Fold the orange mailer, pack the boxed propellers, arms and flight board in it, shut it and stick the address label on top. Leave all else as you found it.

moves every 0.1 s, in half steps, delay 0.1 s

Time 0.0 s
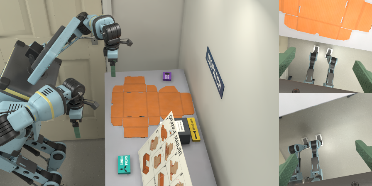C541 R440777516501600500505500400110e385727462 L472765605500600500504500400110e430735665

hold
R500496500 L500496500e506506501
R500484500e495482503 L498482500e514510499
R498468500e491466506 L498468500e518502496
R498454500500500498500e491456506 L498456500e515492493
R498446500e491452506 L498446500500500498500e510482488
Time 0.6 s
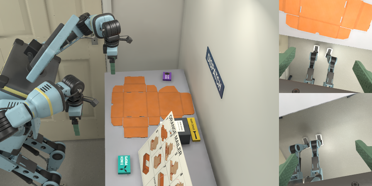C541 R440770516501600500504500400110e383720463 L471758605500600500504500400110e433735665

R500452500e493454506 L500452498e506478489
R500460500e495456503 L500460500e504474491
R500460500e495456503 L500460500e500470492
R500458500e493456504 L500458500e496466493
R498462500e495456503 L498462500e495464495
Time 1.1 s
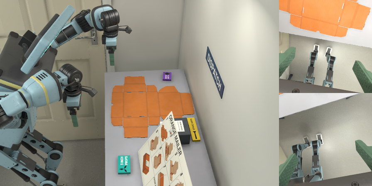C541 R440757516502600500505500400110e381708465 L471745605501600499504499400110e434727662

R500464500e495456503 L500464500e495462497
R502462500e495454503 L500462500e492460493
R502466500e496454503 L502466500e492464493
R502476500e498454502 L502478500e495468497
R502492500500500502500e504470501 L504496501500500502500e498482500
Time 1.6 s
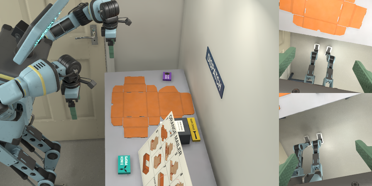C541 R440748515501600500504500400110e380695466 L471736604501600500504499400110e432717661

R502502500 L504506501
R502504500
hold
hold
L498496500
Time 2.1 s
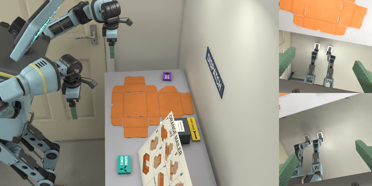C541 R440748515501600500505500400110e381694466 L472737605500600500504500400110e432717661

B500497501
B499491503
B499483505
B498476507
B498472508
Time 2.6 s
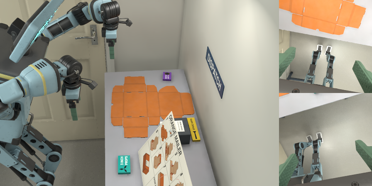C541 R441748511501600500506500400110e382694460 L471736600500600499505499400110e431717656

B498470509
B498471509
B498474508
B498480506
B499487504
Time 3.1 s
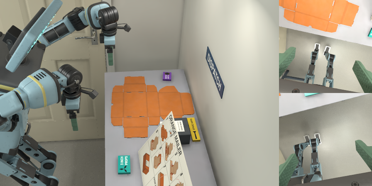C541 R443748498501600500509500400110e386694446 L470736588500600500508500400110e428717643

hold
hold
hold
hold
hold
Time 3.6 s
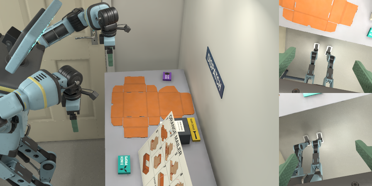C541 R443748498501600500509500400110e386694445 L470736588500600500509500400110e428717643

hold
hold
hold
E502502
E517513
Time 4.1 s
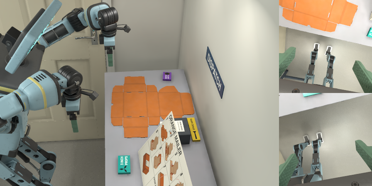C541 R443748497501600500509500400110e386694445 L470736588500600500509500400110e428717643

E539530
E556543
E553541
hold
hold
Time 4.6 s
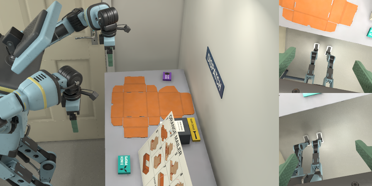C541 R443748497501600500509500400110e386694445 L470736588500600500509500400110e428717643

hold
hold
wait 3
E505500
E525498
E556494
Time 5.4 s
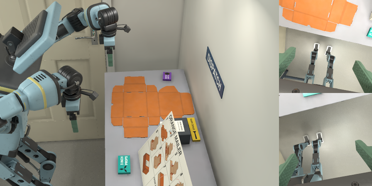C541 R443748497501600500509500400110e386694445 L470736588500600500509500400110e428716643

E589490
E615487
E629485
E628485
E612487
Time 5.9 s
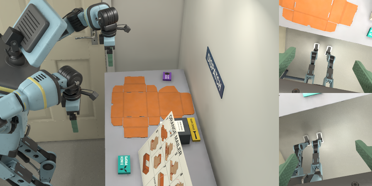C541 R443748497501600500509500400110e386694445 L470736588500600500509500400110e428716643

E583490
hold
hold
hold
hold
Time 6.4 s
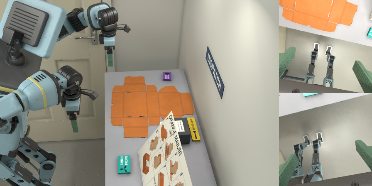C541 R443748497501600500509500400110e386694445 L470736588500600500509500400110e428716643

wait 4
R501502497
R505504492499502498500
R508506483498506494500
R513510475499508491500
R515514469498510489500
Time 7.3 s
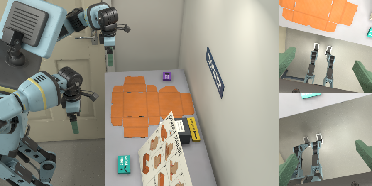C541 R444749495504600499506499400110e385695443 L470736588500600500509500400110e428716643

R518518462497512488500
R521522455497512488500
R524524452497514485500
R524528449496514483500
R525532446497514481500
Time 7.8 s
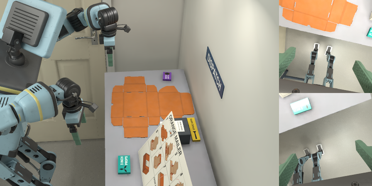C541 R450755483516599496494497400110e381702436 L470736588500600500509500400110e428716643

R526536445498516478500
R526538448498514478500
R526542452498512478500
R528546458499512477500
R530548469503510475500
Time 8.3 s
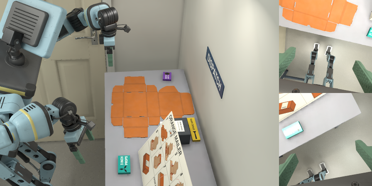C541 R458766469535593491480498402110e376715426 L470736588500600500509500400110e428716643

R530546481504506473500
R529546493504502473500
R529546508506498472500e498570475
R530544524509496470500e505578478
R530538540511492469500e507576481
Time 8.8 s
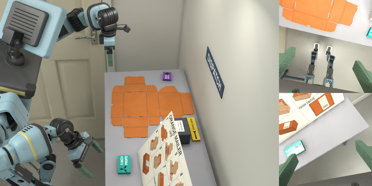C541 R467780467560580496479511403110e376734419 L470736588500600500509500400110e428716643

R530532550512488471500e515570490
R530528557510484472500e516564492
R529528560502476473500e524568497
R530532562488464477500e532578501
R531534570473456477500e543582508
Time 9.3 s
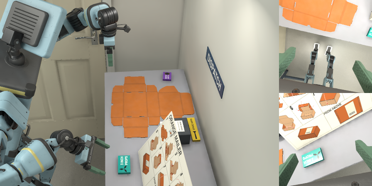C541 R474787481576564512500518402110e382754418 L470736588500600500509500400110e428716643

R530534580467452474500e555574519
R526524593465450472500e556568524
R520522601463452472500e563564531
R514512607463454469500e566552536
R508506612462454467500e566544540
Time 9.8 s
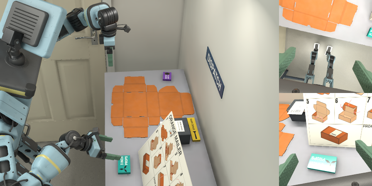C541 R481795506582550529544480412110e399773425 L470736588500600500509500400110e428716643

R501500613463454464500e564536544
R494496613465456463500e563528545
R488494610465458463500e561520546
R482490605466460462500e556514547
R477488598469464463500e553508545
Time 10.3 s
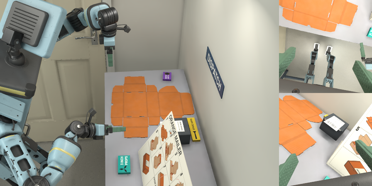C541 R480794540579534550558432454110e416780438 L470736588500600500509500400110e428716643

R473490591472466463500e547504543
R471490581475470464500e543500541
R470490572477472467500e538496537
R472492563479476471500e533494533
R473492553483480473500e527494530
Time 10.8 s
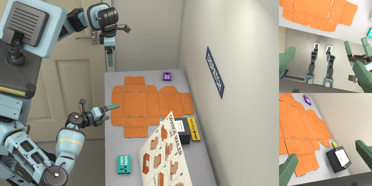C541 R473791560573524564542410486110e428780449 L470736588500600500509500400110e428716642

R475494542486484478500e521496525
R481496534488486482500e517494520
R486498526491490487500
R489498516495494492500
R494498509498496497500
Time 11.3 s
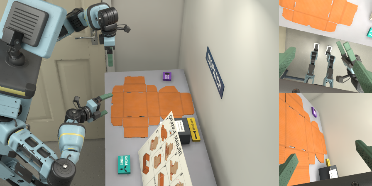C541 R467790570569519570525403501110e432779455 L470736588500600500509500400110e428717642

hold
hold
R502502499500500500460 L504504462476500503460e504506500
R500506500500500500460 L510506422450500508460e512522500
R500508500500500500460 L513498406437498512460
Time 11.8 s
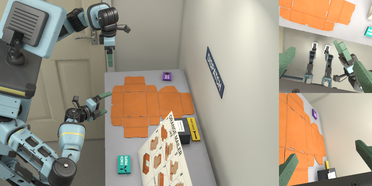C541 R467790571568518571524403502099e432779455 L471737582498599487509488401098e429719642

R499506503500500500460 L517484404432494516460
R499504503500500500467 L520466413430488521460
R499506503 L526452429431486526460
R501506502 L535442451431484530460
R501508502501500497500 L548438471433480533467
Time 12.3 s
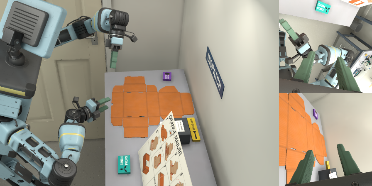C541 R467792571568518571524403502044e432780455 L477726559484565426528431433018e434731640

R499510503 L561440494438478537500
R498510504 L571446514441478541500
R498510504 L582458531442476542500
R499510503500498500500 L586474545444476546500
R499510503 L581488548448474548500
